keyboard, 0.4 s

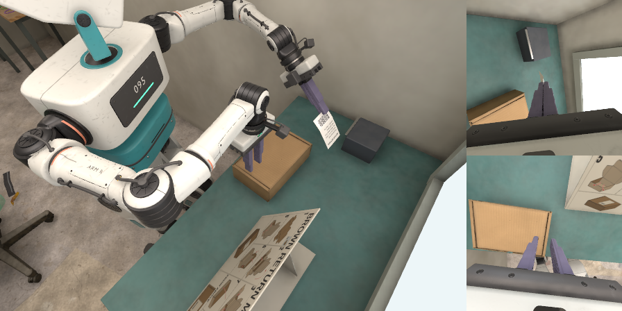R 13 674 456, 0 100 0, -68 0 -74, 30. L 244 632 621, 53 68 -50, 50 -73 -46, 0. Base. Camera 826, -6 81 59, 100 7 0

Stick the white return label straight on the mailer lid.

L> a93 f2 s54 x1
